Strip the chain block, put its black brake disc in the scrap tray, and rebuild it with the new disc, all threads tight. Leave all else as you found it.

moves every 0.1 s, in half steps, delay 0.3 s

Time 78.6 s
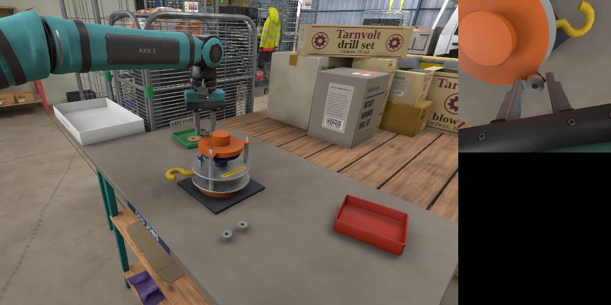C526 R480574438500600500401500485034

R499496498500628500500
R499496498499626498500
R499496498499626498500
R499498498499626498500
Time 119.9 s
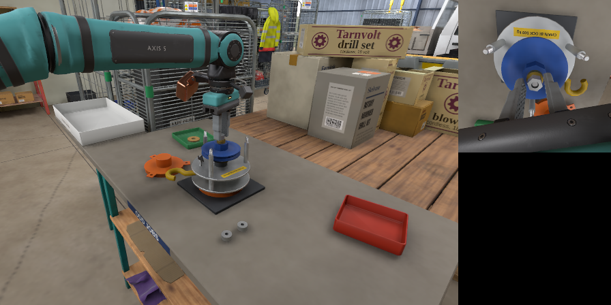C526 R493571424500600499439499421028

R497498500502628499500
R497498500502628499500
R497496497502628499500
R499496498500628500500
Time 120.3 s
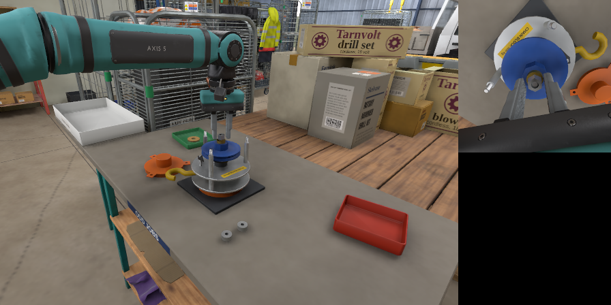C526 R493571424499600500400499491028

R499498498499628498500
R497498500499628498500
R499498498500628500500
R499496498500630500500
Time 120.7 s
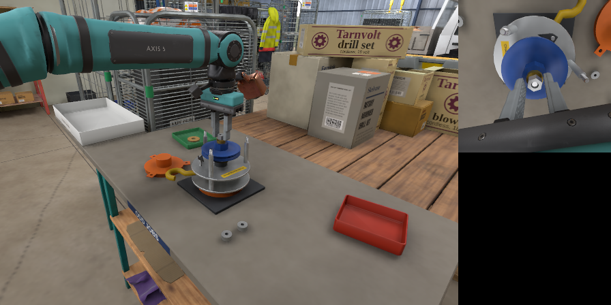C526 R493570424500600501425499566028

R499498498500630500500
R499498498500628500500
R499498498500628500500
R499498498498628501500
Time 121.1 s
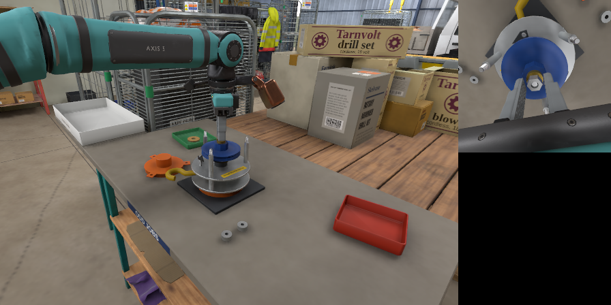C526 R493570424500600501498499600028

R497498500498628501500
R499498498498628501500
R499496498500608500500
R499498498500568500500
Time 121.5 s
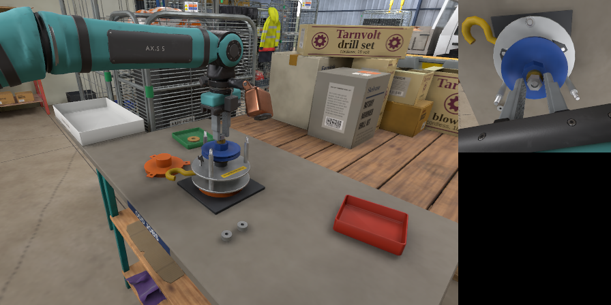C526 R493570424500600501572499570028

R499498498500526500482
R499498498500498500500
R499498498500468500500
R499498498500428500500
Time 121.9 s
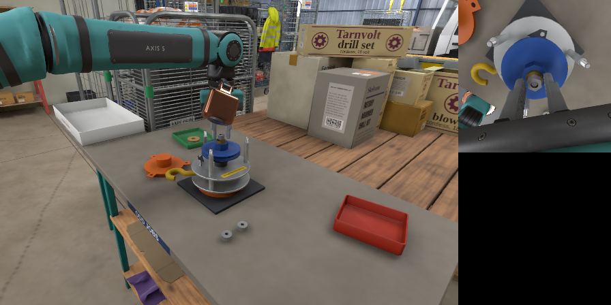C526 R493570424500600500600500509028

R499498498500394500500
R499498498500376500500
R499496498500372500500
R499496498500372500500
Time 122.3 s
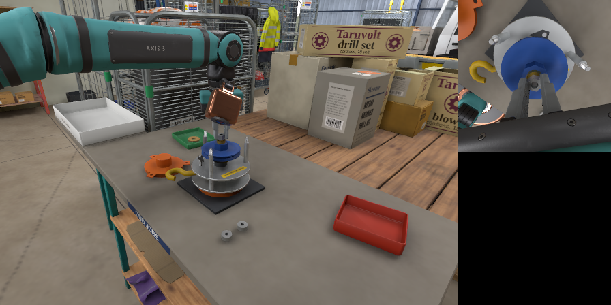C526 R493570424500600500597500525018

R499498498500372500500
R499498498500372500500
R499496498500374500500
R499496498500374500500
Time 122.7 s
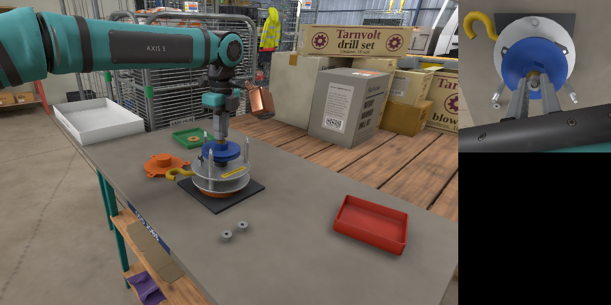C526 R493570424500600500550500587018

R499494498502374499500
R499494498502372499500
R499492498502374499500
R499492498500408500500
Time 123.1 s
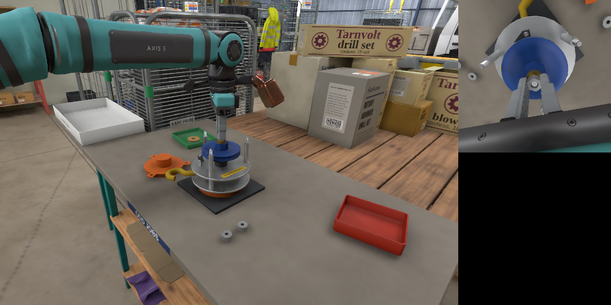C526 R493570424500600500471500596018

hold
R499492498500488500500
hold
hold
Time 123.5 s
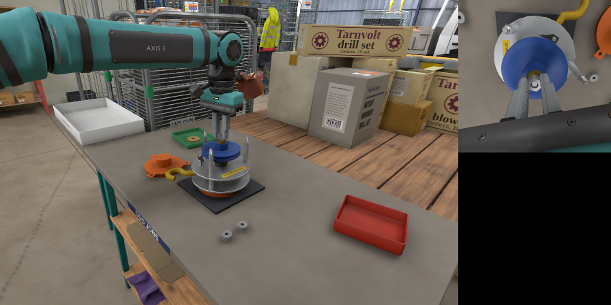C526 R493570424500600500413500550018

R499492498502454499500
R499492498502408499500
R499492498500376500500
R499492498500370500500
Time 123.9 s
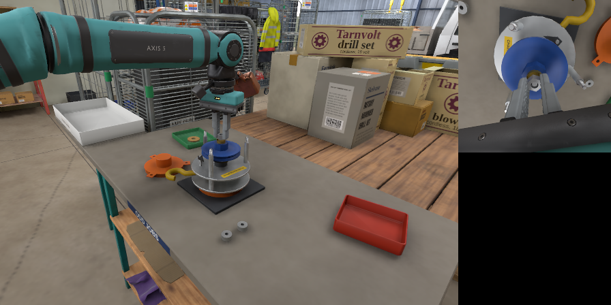C526 R493570424500600500410500544018

R499492498500370500500
R499492498500370500500
R499492498500370500500
R499492498500370500500
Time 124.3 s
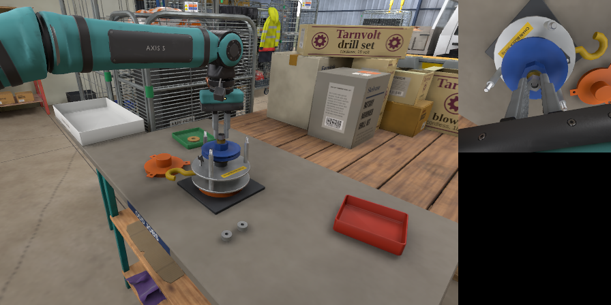C526 R493570424500600500405500470018

R499498498498370501500
R500498500498370501500
R499498498498370501500
R499498498500370500500
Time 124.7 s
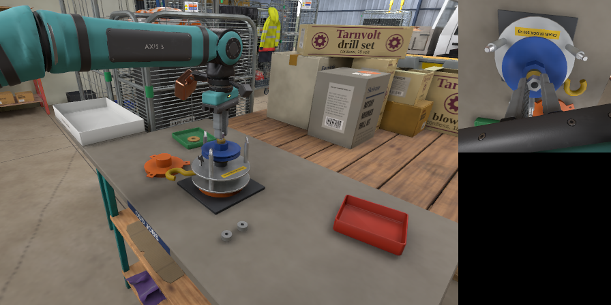C526 R493569424501600500458501409018

R499498498500392500500
R499498498500434500500
hold
hold
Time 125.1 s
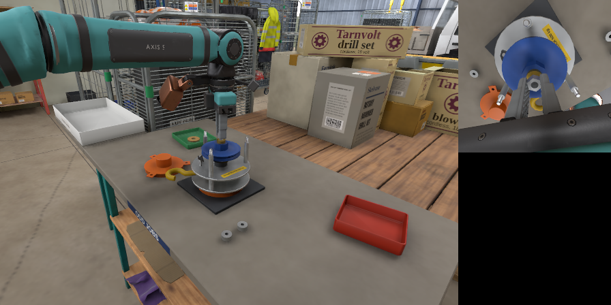C526 R493569424500600501539501408018

hold
R497482500
R499470498500508500500
R504458492500544500500
R509462480500586500500
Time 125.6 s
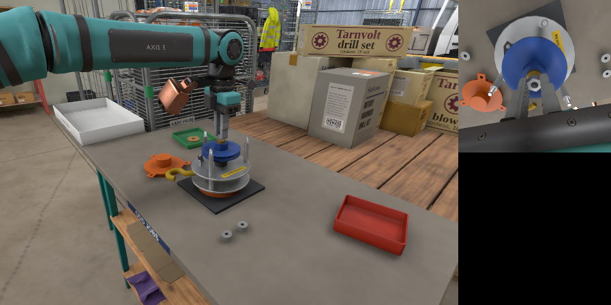C526 R493570424500600500555500417018

R519476466500616500500
R524498457500624500500
R527516454500626500500
R527526454500624500500
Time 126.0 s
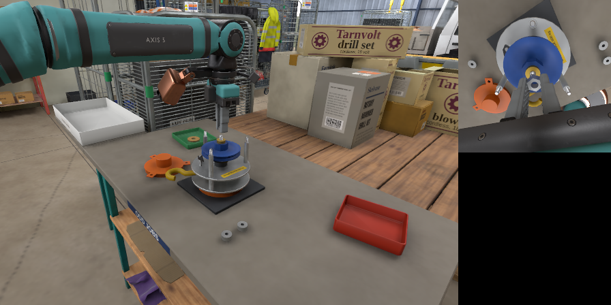C526 R494564423500600500533500406018

R525530455500624500500
R525532455502624499500
R524534460500626497500
R524534460499626498500
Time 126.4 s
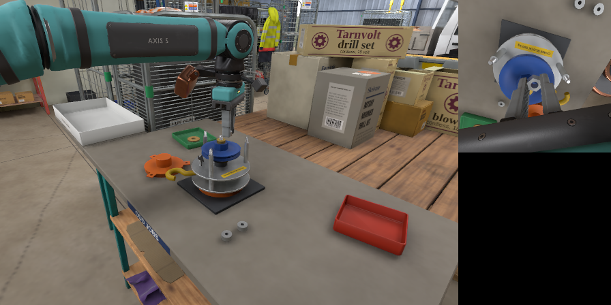C526 R498565415500600500456500410018

R522536461500626500500
R524536460500626500500
R522538461500624497500
R522540461499620498500
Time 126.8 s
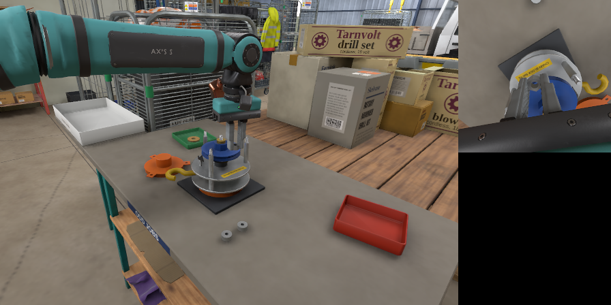C526 R503572407500600500405500469018

R525548455499602498500
R530560449500578500500
R534572443499544498500
R532580445499520498500
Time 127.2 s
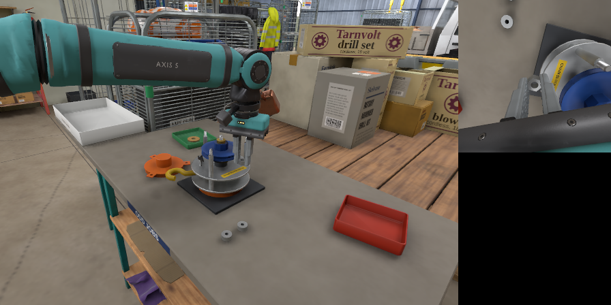C526 R507579400500600500412500547018

R526584453499504498500
R520582462
R514576476
R507564486
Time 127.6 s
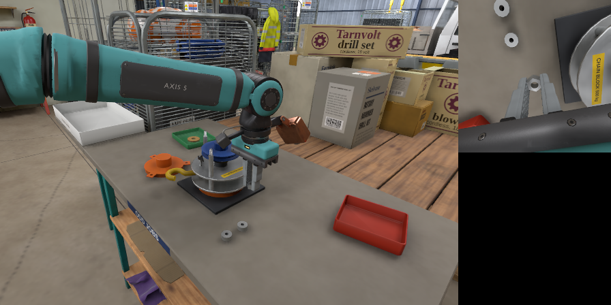C526 R513592390500600500434500575018

R501548494
R499530498
R497514500
R497504500
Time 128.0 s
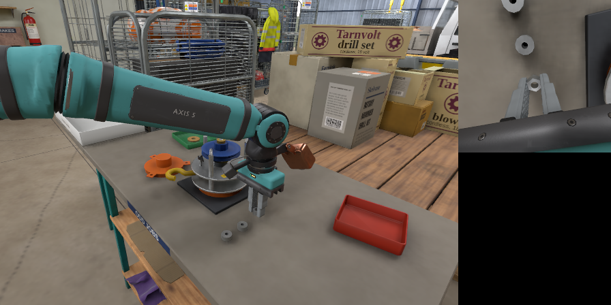C526 R517607385500600500434500575018

hold
hold
R498498501500500500519
hold
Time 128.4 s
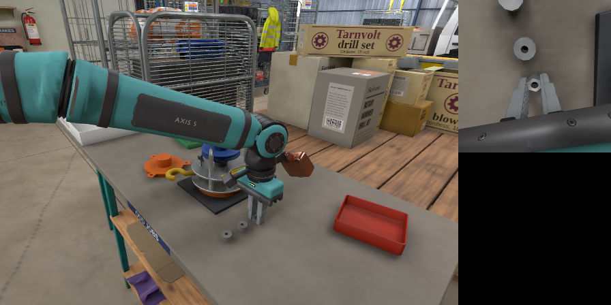C526 R517611385500600500434500575018

hold
R499498498
R499494498
R497472500
R496444501
R494418505
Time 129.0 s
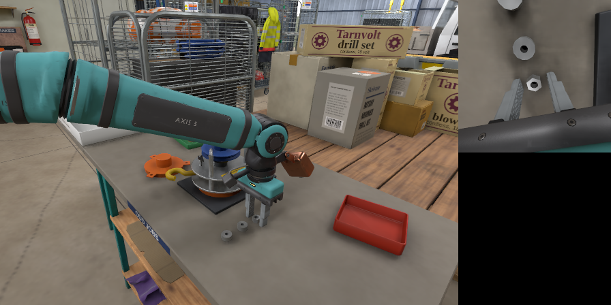C526 R517611385500600500434500575037

R491408511500500500504
R485402520
R479402531
R472406541
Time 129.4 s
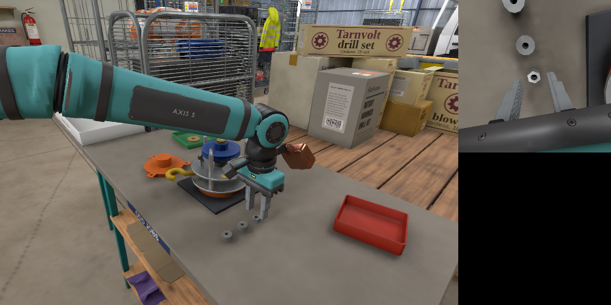C526 R516604385500600500434500575037

R467410548
R462416558
R456418566
R449422576
